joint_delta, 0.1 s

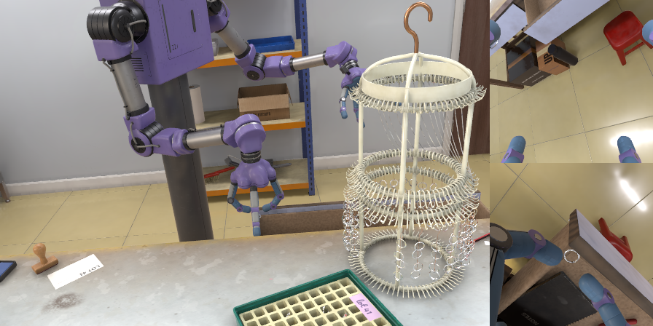R joints -2 -5 105 42 -130 19, 454 -233 738, 0 0 -100, 89 45 0, 34, tips 0 -27 162, 146 0 157, 0 26 163, -145 0 159. L joints 10 33 92 91 -77 62, 668 327 898, 54 -55 -64, -72 -70 -1, 195, tips 0 110 179, 110 0 179, 0 -110 179, -110 0 179. Camera 1049 -1260 1458, -47 78 -42, 88 47 -11

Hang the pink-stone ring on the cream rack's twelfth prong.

R498500494490516490501t500500500i500500500m500500500r497500498
